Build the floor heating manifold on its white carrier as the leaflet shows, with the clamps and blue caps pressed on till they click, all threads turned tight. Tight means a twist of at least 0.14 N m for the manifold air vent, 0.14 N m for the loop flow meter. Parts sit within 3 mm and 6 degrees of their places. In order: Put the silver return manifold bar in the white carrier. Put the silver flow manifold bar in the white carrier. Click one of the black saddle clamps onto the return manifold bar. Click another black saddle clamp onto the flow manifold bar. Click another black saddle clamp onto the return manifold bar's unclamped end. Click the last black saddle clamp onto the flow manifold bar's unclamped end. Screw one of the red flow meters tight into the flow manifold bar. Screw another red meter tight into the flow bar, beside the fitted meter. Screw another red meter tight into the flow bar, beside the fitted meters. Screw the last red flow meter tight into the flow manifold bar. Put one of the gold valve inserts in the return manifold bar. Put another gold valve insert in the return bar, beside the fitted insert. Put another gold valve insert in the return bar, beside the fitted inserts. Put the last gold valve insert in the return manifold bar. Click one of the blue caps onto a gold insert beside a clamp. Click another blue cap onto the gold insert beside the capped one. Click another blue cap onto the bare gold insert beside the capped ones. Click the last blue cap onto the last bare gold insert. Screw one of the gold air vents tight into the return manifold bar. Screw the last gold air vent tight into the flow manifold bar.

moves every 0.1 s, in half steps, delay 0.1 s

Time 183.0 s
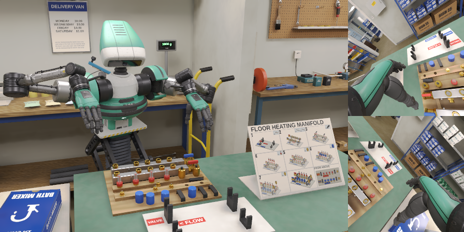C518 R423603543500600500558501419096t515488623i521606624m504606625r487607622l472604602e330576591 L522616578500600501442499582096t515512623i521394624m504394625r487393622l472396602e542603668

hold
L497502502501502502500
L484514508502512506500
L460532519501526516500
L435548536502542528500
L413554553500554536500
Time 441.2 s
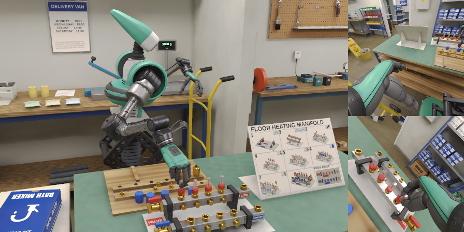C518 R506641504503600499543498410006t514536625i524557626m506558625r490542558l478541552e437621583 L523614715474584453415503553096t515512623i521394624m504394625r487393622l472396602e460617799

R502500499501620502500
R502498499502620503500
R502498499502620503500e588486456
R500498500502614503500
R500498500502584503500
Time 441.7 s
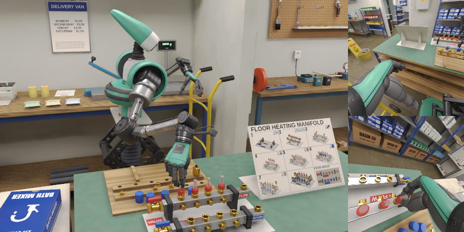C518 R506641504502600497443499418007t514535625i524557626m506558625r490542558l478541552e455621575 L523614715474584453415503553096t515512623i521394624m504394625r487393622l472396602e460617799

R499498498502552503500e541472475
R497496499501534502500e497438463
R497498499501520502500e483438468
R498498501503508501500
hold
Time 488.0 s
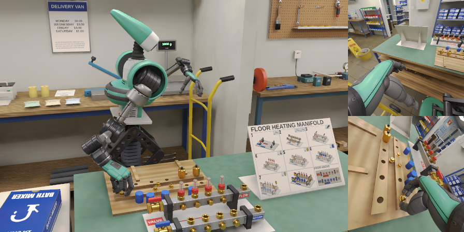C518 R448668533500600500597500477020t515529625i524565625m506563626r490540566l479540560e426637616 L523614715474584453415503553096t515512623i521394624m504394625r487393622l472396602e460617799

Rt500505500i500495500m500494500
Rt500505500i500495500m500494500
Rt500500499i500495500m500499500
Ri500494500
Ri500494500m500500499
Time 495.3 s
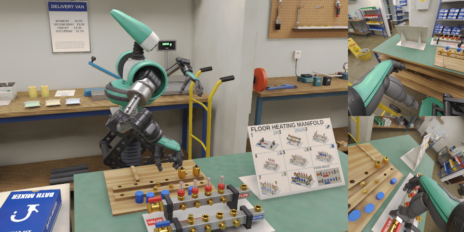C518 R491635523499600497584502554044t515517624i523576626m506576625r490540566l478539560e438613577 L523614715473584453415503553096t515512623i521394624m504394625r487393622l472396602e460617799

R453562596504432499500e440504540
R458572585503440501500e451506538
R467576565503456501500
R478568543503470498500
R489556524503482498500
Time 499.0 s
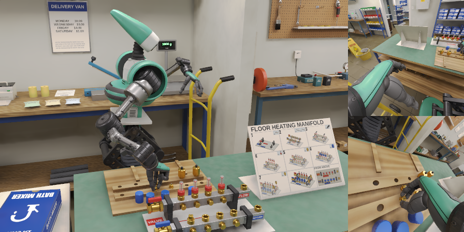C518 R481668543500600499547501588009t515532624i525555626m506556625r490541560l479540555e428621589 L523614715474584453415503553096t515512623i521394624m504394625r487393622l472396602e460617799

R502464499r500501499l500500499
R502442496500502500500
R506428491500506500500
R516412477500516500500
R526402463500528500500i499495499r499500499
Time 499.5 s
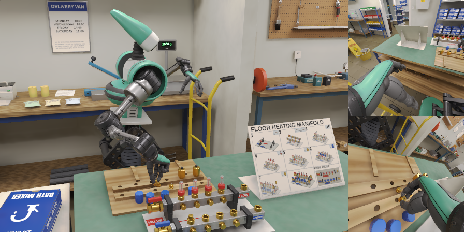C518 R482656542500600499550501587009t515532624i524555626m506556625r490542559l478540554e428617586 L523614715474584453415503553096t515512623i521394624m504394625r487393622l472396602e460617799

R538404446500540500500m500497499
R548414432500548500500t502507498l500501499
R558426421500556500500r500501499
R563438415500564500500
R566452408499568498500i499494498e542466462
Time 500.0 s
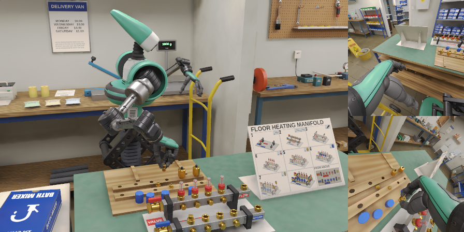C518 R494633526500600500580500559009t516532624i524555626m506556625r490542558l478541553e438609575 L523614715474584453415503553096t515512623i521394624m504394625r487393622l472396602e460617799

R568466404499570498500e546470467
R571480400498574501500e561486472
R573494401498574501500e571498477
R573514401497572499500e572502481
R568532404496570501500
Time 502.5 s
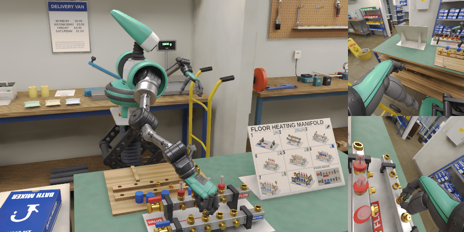C518 R526655482503600500588498453009t515531624i524554626m506556625r490541559l479540553e468608567 L523614715474584453415503553096t515512623i521394624m504394625r487393622l472396602e461618799

hold
hold
Rt502504499i499497499m500499500
Rt501501500i500499500
Rt500499500i500501500m500501500
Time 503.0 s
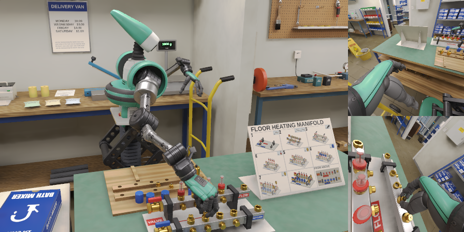C518 R526656482503600500588497453010t515531624i524555626m506556625r490541559l479540553e468608567 L523614715474584453415503553096t515512623i521394624m504394625r487393622l472396602e460618799

Rt500498500i500501500m500501500
Rt500498500i500502500m500502500
Rt500497500i500502500m500503500
Rt500495500i500507500m500508500r500500501l500500501
Rt500490500i500515500m500513500r500499503l500499502
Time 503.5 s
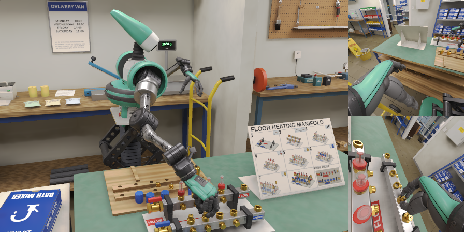C518 R526656482503600500588498453016t515528624i524557626m506559625r490541559l479540554e468608567 L523614715474584453415503553096t515512623i521394624m504394625r487393622l472396602e460618799

Rt500487500i499516499m500516500r500498503l501498503
Rt500491500i499513499r500498503l501498503
Rt500497500r500499503
Rt500501500i500503500l500500502
Rr500500502
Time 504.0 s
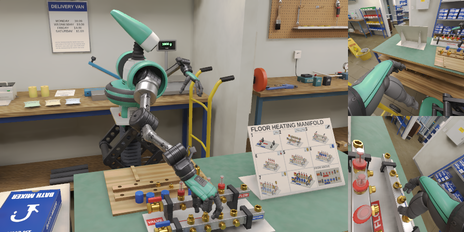C518 R526656482503600500588498453045t515516624i523576625m506576625r490539564l479538558e468608567 L523614715474584453415503553096t515512623i521394624m504394625r487393622l472396602e460618799

R500498500
R500494500r500501501l500501501
R498480501r500501501
R498464504
R494444509500498500500
R491428518500494500500
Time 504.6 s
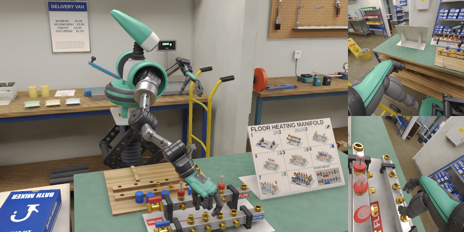C518 R526652482503600500588497453044t515517624i523576625m506576625r490540566l478539559e467607567 L523614715474584453415503553096t515512623i521394624m504394625r487393622l472396602e461618799

R476418543500488500500
R461418567500480500500e431512515
R444436590501472502500e418520525
R437456604501466502500
R433482612501464502500
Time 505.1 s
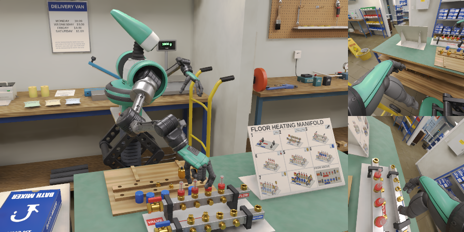C518 R517632498502600499595498469044t515517624i524576625m506576625r490540566l478539559e448612572 L523614715473584453415503553096t515512623i521394624m504394625r487393622l472396602e460617799

R433496612501464502500
R434512614501462502500
R434524614503462501500
R434536611504464502500
R435546608504466502500
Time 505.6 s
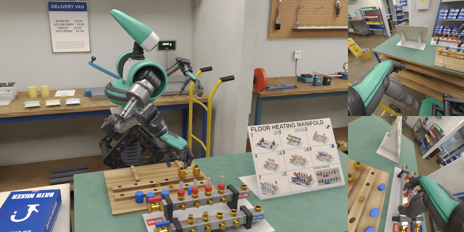C518 R499634527501600498600499500044t515517624i524576625m506576625r490540566l478539559e431623588 L523614715473584453415502553096t515512623i521394624m504394625r487393622l472396602e460617799

R439558603503466501500
R445568594503468501500
R457574576503476501500
R469574554503482501500
R484562530
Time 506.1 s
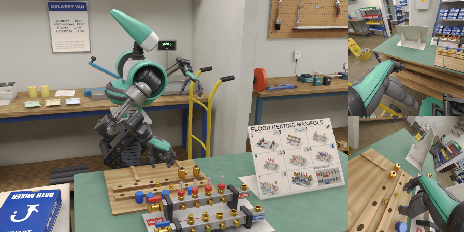C518 R485650550500600498597500525044t515517624i524576625m506576625r490540566l478539559e422630609 L523614715474584453415503553096t515512623i521394624m504394625r487393622l472396602e460617799

R493544514501494502500
R499524506
R500510500
hold
R500500500
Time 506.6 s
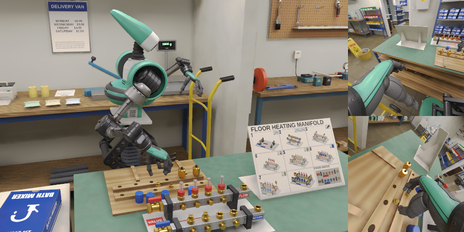C518 R483658553500600499596501529044t515517624i524576625m506576625r490540566l478539559e422631612 L523614715474584453415503553096t515512623i521394624m504394625r487393622l472396602e460617799

hold
hold
R500516500t500505500i500495500m500495500
R499532498
R499540498t500505500m500495500
R499538498t500505500i500496500m500495500
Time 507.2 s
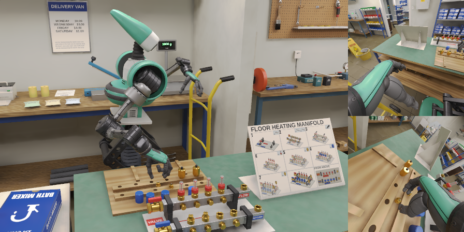C518 R483663553500600499596501529035t515522624i523572625m506571625r490540566l478539559e422633613 L523614715474584453415503553096t515512623i521394624m504394625r487393622l472396602e460617799

R500534500t500504500i500496500m500495500
R500526500t500504500i500496500m500495500
R498514501t500505500i500496500m500495500
Rt500505500i500496500m500495500
R500500500t500505500i500496500m500495500
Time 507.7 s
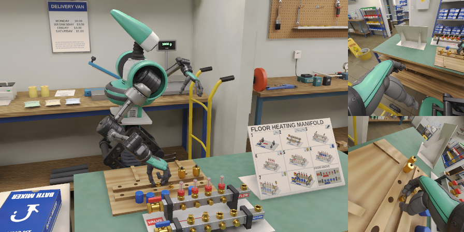C518 R483669553500600499596501529021t515528625i524565625m506564625r490540566l478539559e423634615 L523614715474584453415503553096t515512623i521394624m504394625r487393622l472396602e460617799

Rt500505500i500496500m500495500
Rt500505500i500496500m500495500
Rt500505500i500496500m500495500
Rt500501500i500495500m500499500
Ri500495500
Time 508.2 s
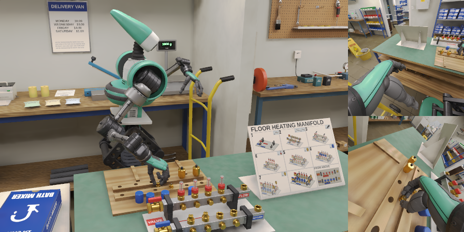C518 R483669553500600499596501529011t516533625i524559625m506558626r490540566l478539559e423634615 L523614715474584453415503553096t515512623i521394624m504394625r487393622l472396602e460617799

Ri500495500
Rt500506498i500500499m500496498
R500498500t500509498i499500499r500500498l501500498
R500482500r500500497
R500460500t500507498i499498499l501500497
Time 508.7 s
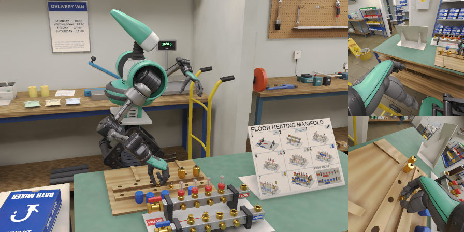C518 R483668553500600499596501529009t515534625i523559625m507558625r490540564l479539558e423633614 L523614715474584453415503553096t515512623i521394624m504394625r487393622l472396602e460617799

R504436495502502499500t500506498r500500497
R509416489502504499500i500497499l500501498
R522402471500510500500
R537398454500516500500r500501498l500501499
R552404437500520500500m499496499l500500499
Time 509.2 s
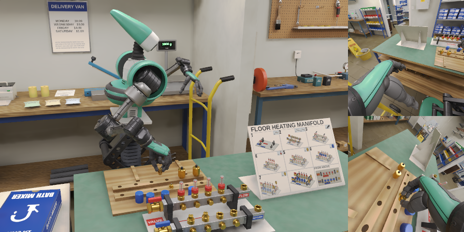C518 R488646547500600499597500523009t515534624i524559625m507558625r490540561l479540555e423628603 L523614715474584453415503553096t515512623i521394624m504394625r487393622l472396602e460617799

R562416423500526500500t500507498m499495498r500501498l500500499
R569430413500530500500t500508498i499497499l500500498
R574444410500530500500r500501498l500501498
R578458405499532498500i499496499
R581470401497534499500
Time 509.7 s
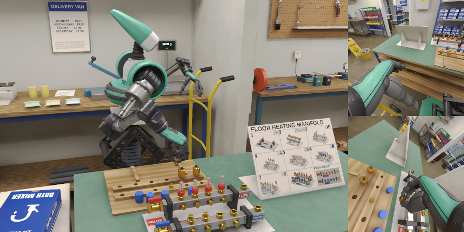C518 R506629525500600501600500498009t515535624i524559625m506558625r490542558l478541553e436618581 L523614715474584453415503553096t515512623i521394624m504394625r487393622l472396602e460617799

R583482397497536499500
R583496397497534499500
R581512398497534499500
R579530402496534501500
R572552409496532501500
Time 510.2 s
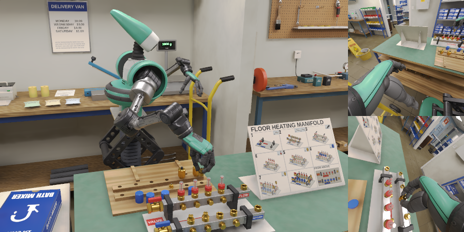C518 R527629499500600501595500468009t515534624i523558625m506558625r490542558l478541552e457607568 L523614715474584453415503553096t515512623i521394624m504394625r487393622l472396602e460617799

R562570420497528499500
R543580442497520499500
R524578465496512501500
R509566482496506501500
R503548493
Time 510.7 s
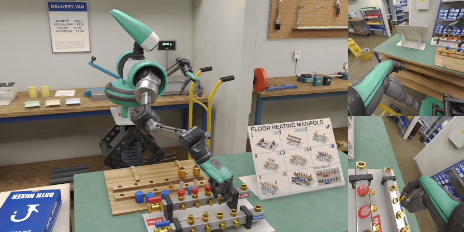C518 R538647486500600500588500453009t515534624i523558625m506558625r490542558l478541552e471604566 L523614715474584453415503553096t515512623i521394624m504394625r487393622l472396602e460617799

R501526497
R499512498
hold
hold
hold
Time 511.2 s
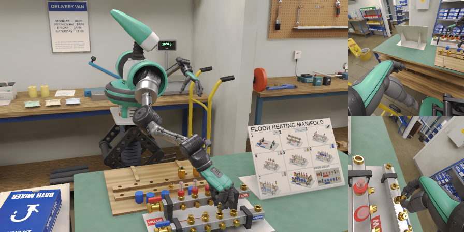C518 R538651485500600499588500453009t515534624i523558625m506558625r490542558l478541552e472605566 L523614715474584453415503553096t515512623i521394624m504394625r487393622l472396602e460617799

R499512503497500499500
R499526506
R499530506497500499500
R501522502
R500514500
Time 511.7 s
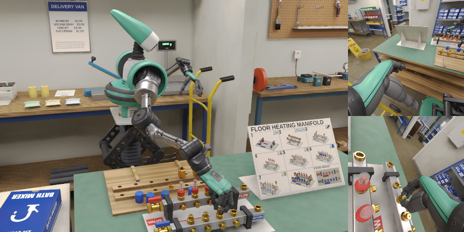C518 R538656486500600497588498453009t515535624i523558625m506558625r490542558l478541552e471608567 L523614715474584453415503553096t515512623i521394624m504394625r487393622l472396602e460617799

hold
hold
Rt500506498i500497499m500497499
R500498500t500502500i500499500m500499500
Rt500499500i500501500m500501500
